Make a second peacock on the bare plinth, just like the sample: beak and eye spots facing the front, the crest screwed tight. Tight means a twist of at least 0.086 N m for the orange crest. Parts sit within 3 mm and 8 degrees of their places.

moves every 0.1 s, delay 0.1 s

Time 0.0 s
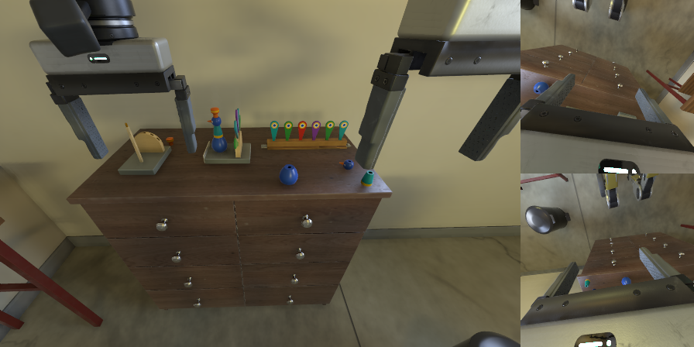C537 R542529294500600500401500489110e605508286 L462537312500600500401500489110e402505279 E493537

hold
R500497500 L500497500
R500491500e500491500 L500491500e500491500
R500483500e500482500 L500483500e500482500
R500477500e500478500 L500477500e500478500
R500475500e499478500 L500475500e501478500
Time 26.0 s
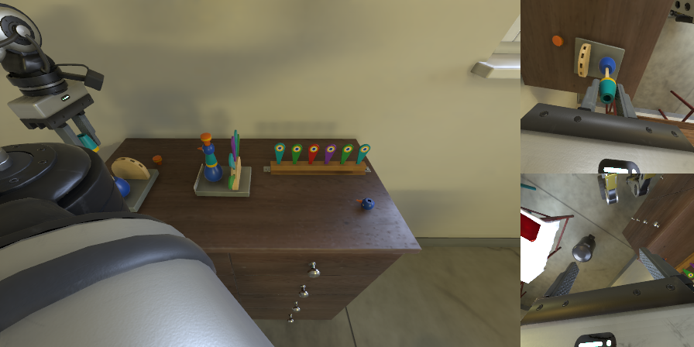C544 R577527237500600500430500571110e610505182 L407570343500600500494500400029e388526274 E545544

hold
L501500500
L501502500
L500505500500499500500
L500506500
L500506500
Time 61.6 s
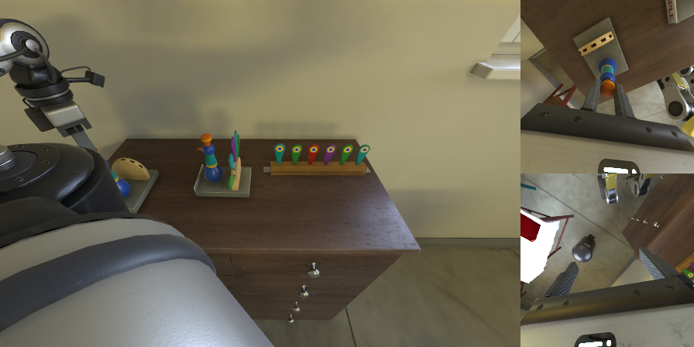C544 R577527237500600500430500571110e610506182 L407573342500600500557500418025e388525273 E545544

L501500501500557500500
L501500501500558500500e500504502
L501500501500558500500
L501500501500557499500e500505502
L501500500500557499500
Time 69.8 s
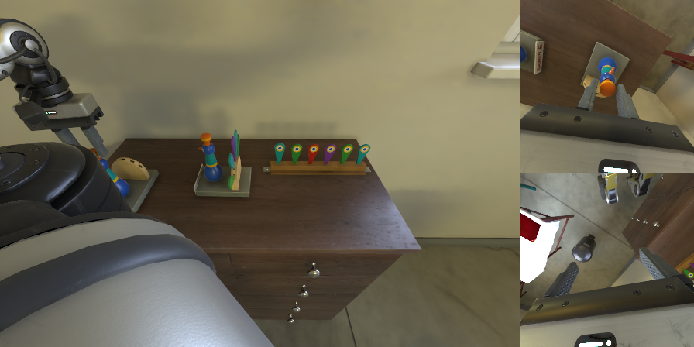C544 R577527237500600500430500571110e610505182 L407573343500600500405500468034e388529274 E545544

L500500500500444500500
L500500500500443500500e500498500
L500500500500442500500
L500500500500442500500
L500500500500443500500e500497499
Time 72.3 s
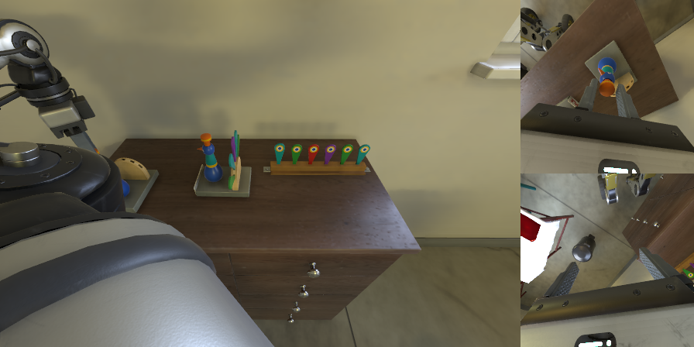C544 R577527237500600500430500571110e610506182 L407573343500600500434500575034e391513272 E545544

hold
hold
hold
hold
L500500501500516500500
L500500501500533500500e498507500
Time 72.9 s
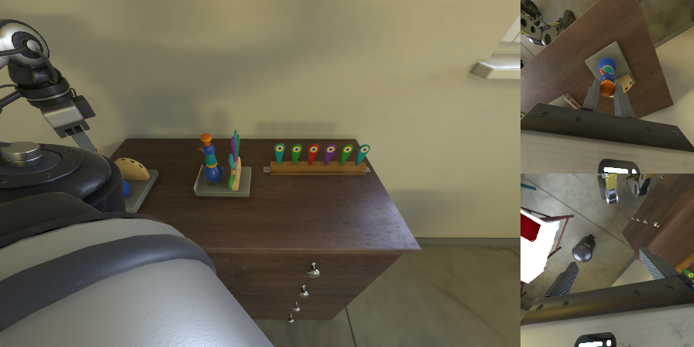C544 R577527237500600500430500571110e610506182 L407573343500600500439500579025e390513273 E545544

L500500501500545500500
L500500501500553500500e498509500
L500500501500557500500
L500500501500558500500e498510500
L500500501500557500500
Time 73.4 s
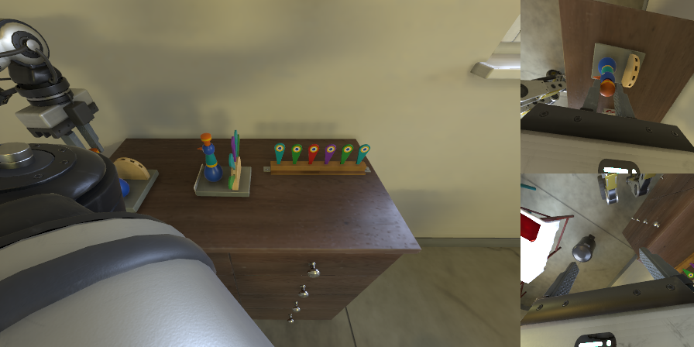C544 R577527237500600500430500571110e610505182 L407573342500600500531500595025e389518273 E545544

L500501501500557500500e498510500
L500501501500558500500
L500500501500558500500
L500500501500557500500e499508501
L500500501500557500500
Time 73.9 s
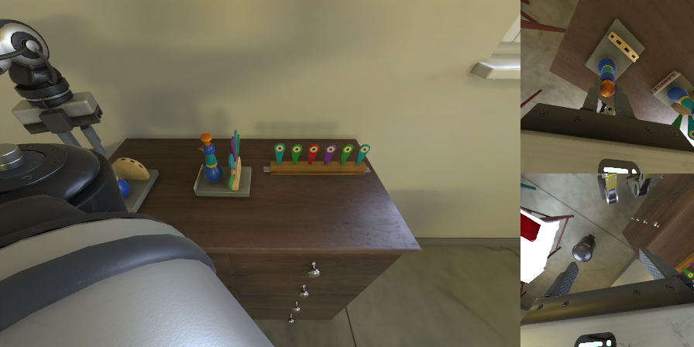C544 R577527237500600500430500571110e610505182 L407573342500600500599500517025e389522273 E545544

L500500502500558500500
L500500502500558500500e499507502
L501500501500557500500
L501501501500557499500e499508500
L501500501500558499500
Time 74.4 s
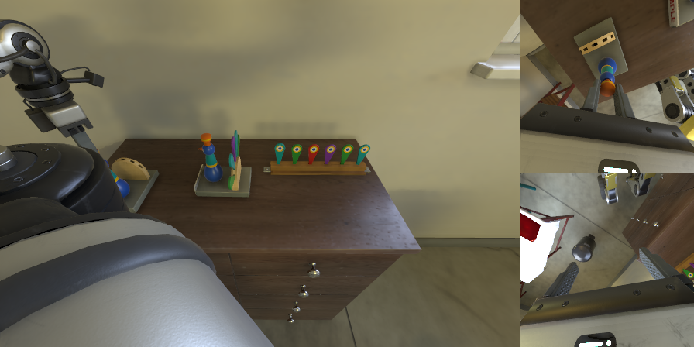C544 R577527237500600500430500571110e610505182 L407573342500600500561500421025e388525273 E545544

L501500501500558499500
L501500501500558499500e500505502
L501500501500558500500
L501500501500557500500e499507500
L500500501500556500500
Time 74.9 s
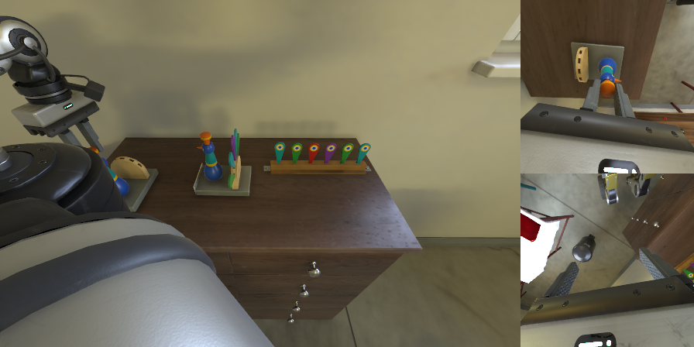C544 R577527237500600500430500571110e609505183 L407573342500600500459500409025e388527274 E545544

L500500501500550499500
L501500501500540500500e500504502
L501500501500527500500
L501500501500515500515
L501500501500506500509
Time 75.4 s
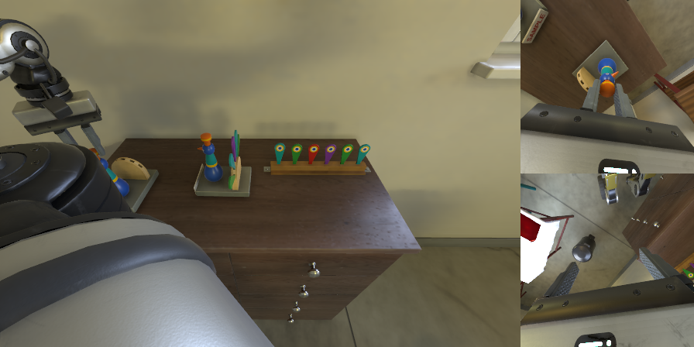C544 R577527237500600500430500571110e610505182 L407573343500600500413500451026e388529274 E545544

hold
hold
L500500500500500500482
hold
hold
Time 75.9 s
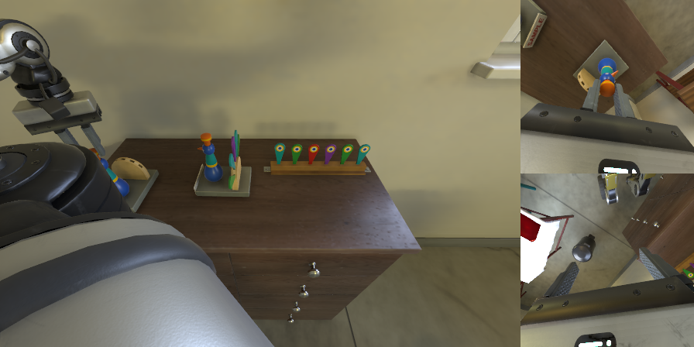C544 R577527237500600500430500571110e610505182 L407573343500600500412500452025e388529274 E545544

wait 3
L501500500500503500500
L501500500500506500500
L501500500500507500500
L501500501501507500500
L500500500500499500500
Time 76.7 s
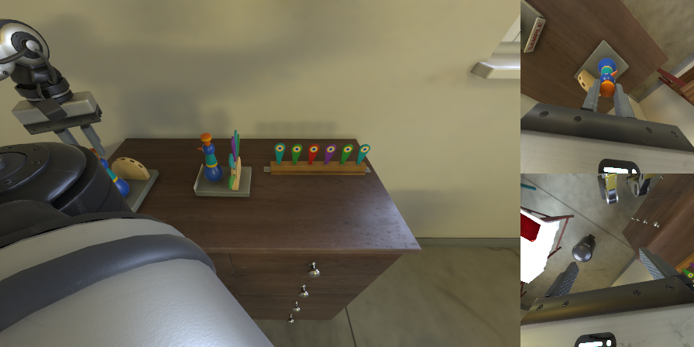C544 R577527237500600500430500571110e610505182 L407573342500600500409499459025e388529274 E545544

hold
hold
L500500500500500500500
hold
L500500500500500500515
L500500500500500500513
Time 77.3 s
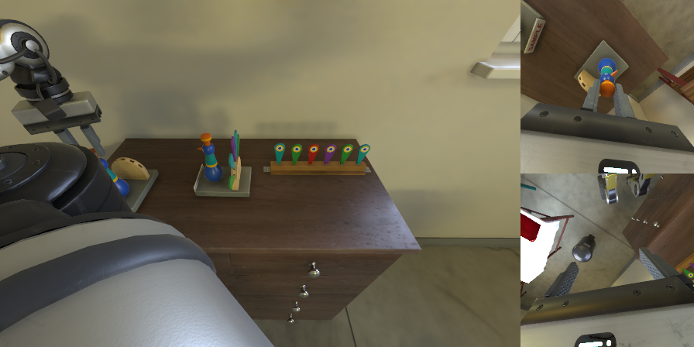C544 R577527237500600500430500571110e610505182 L407573342500600499410499457025e388528274 E545544

hold
hold
hold
hold
L501487501
L503476502499499500500
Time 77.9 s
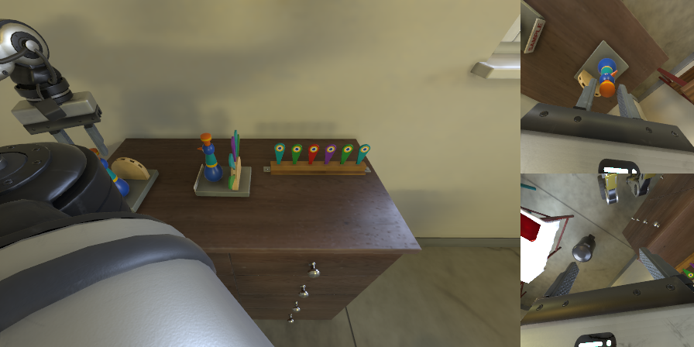C544 R577527237500600500430500571110e610505182 L407571343500600500410499457038e388528274 E545544

L514479509496497498500e502484519
L527488518492494496481e506473533
L540496527489491493500e511474547
L549501533486489491500e516490559
L553502535486488490500
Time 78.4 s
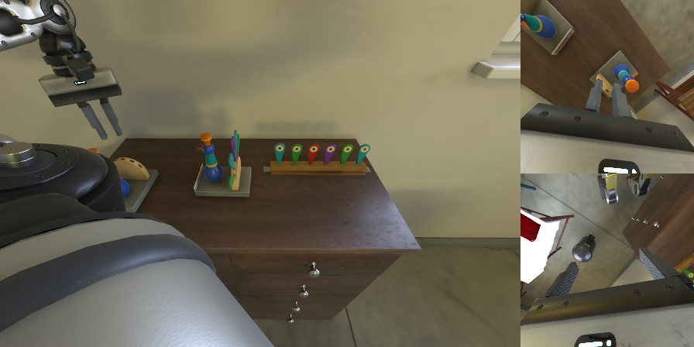C544 R577527237500600500430500571110e610505182 L424565354510598483416499446019e393518296 E545544

L554502535486488490500
L555501534487488489500
L557502532489488489500
L559501528490487489500
L561501524491487489500
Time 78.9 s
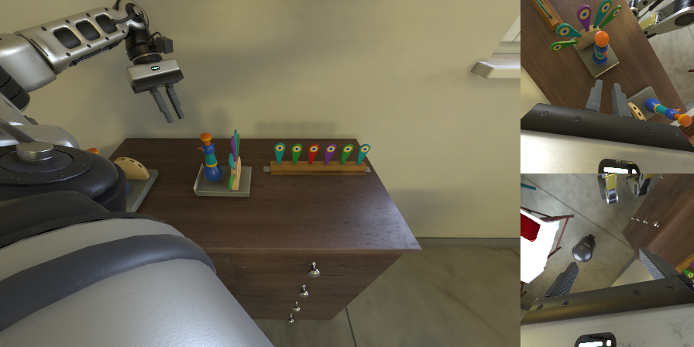C544 R577527237500600500430500571110e610505182 L456565371536587465431499427019e410528324 E545544

L564501520492487489500
L565501515494487490500
L565501508496487491500
L566501502497486492500
L565501497497487494500e511504507
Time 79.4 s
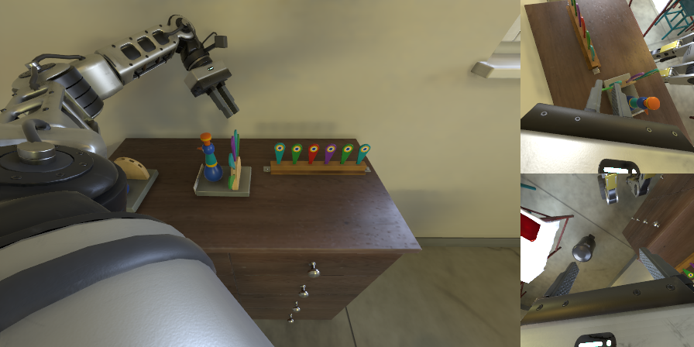C544 R577527237500600500430500571110e610505182 L492566377559574467451499413019e423536334 E545544

L564501492498487495500
L564501489500487495500
L563502487500488495500
L563504488500488495500
L563507489500487496500
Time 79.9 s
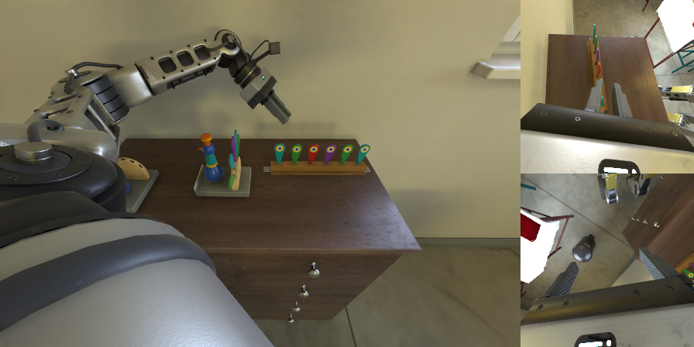C544 R577527237500600500430500571110e610505182 L527568371571567479473499404019e431540339 E545544

L560515493500487496500
L556523498501487496500
L547530503501488496500
L536532506501490497500
L525526506502494498500e519508503
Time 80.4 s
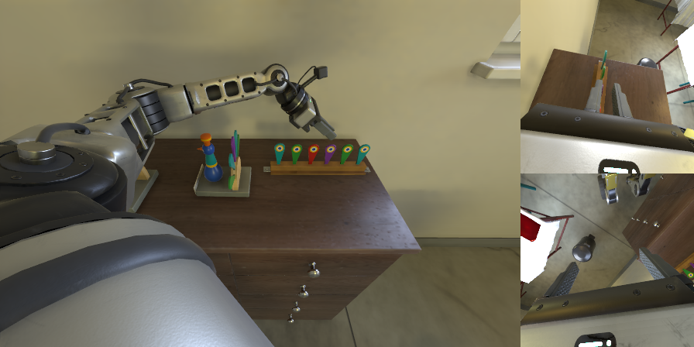C544 R577527237500600500430500571110e610505182 L556581370578562495495498400019e447548342 E545544

L516517503502497499500
L508508502
hold
hold
hold
L507505500
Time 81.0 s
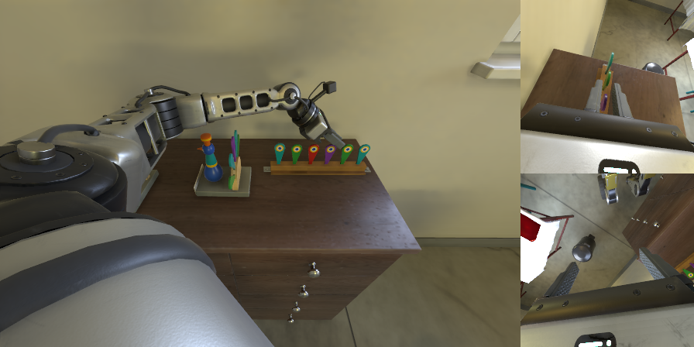C544 R577527237500600500430500571110e610505182 L560586370579562498498500400019e451550343 E545544

L514510501
L518514500
L518514500500499500500
L515512500
L510508500
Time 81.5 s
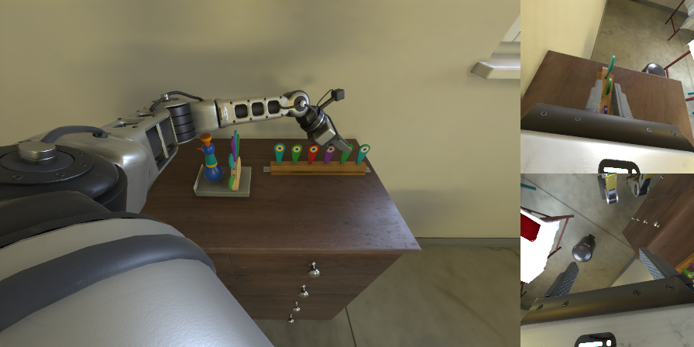C544 R577527237500600500430500571110e610505182 L568592370579562499499500400019e460553343 E545544

L505504500
hold
hold
L500500500500500500481
hold
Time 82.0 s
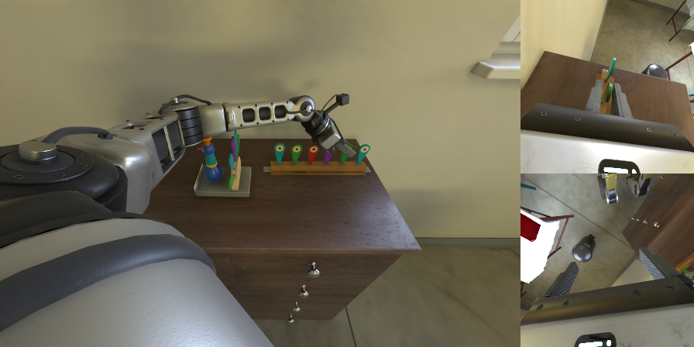C544 R577527237500600500430500571110e610505182 L570593370579562499499500400005e461554343 E545544

hold
hold
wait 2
L500489501
L499477501
L497465500500500503500
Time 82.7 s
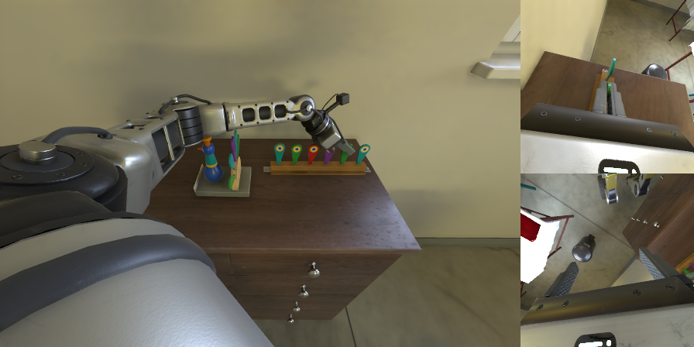C544 R577527237500600500430500571110e610505182 L570590371579562499499500400004e460552343 E545544

L496458499500501506500
L493449499500501509500
L487444501500501511500
L473449503500501513500
L458461506500500514500
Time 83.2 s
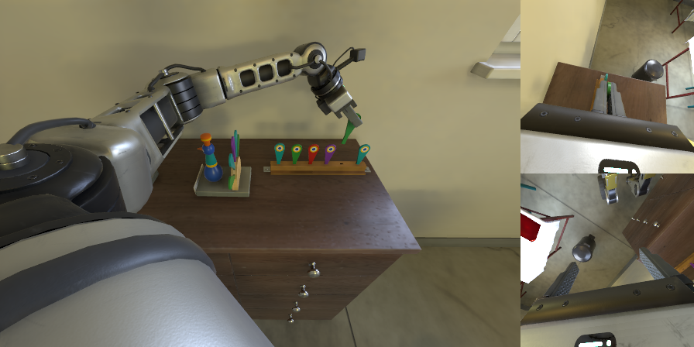C544 R577527237500600500430500571110e610505182 L563561371567575498497500400004e461537346 E545544

L445477509500501513500
L437491510500501513500
L434499509500501512500
L434502507500501512500
L433503502500501512500
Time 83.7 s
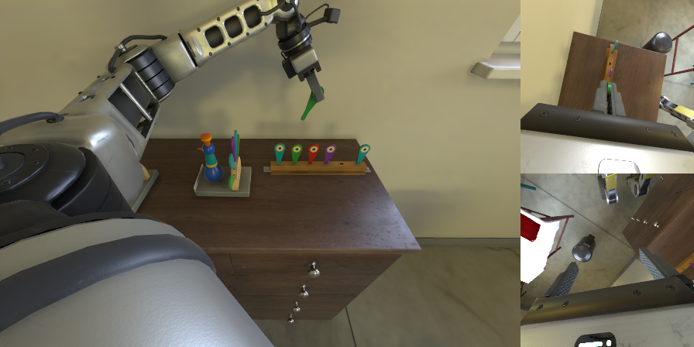C544 R577527237500600500430500571110e610505182 L533555376549587499497501400004e444531344 E545544

L433503496500501512500
L434502490500501513500
L435502484499501513500
L437502479499501512500
L438503475500501512500
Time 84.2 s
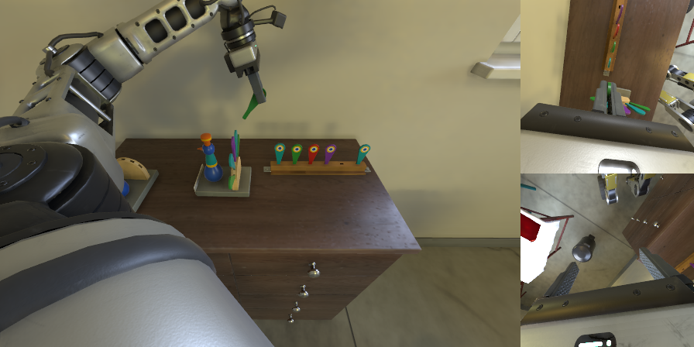C544 R577527237500600500430500571110e610505182 L496556372528596499496500400004e423530334 E545544

L438508474500501512500
L439514476500502512500
L441523480499502513500e467502468
L444532484500501513500e471503466
L449540489500501512500
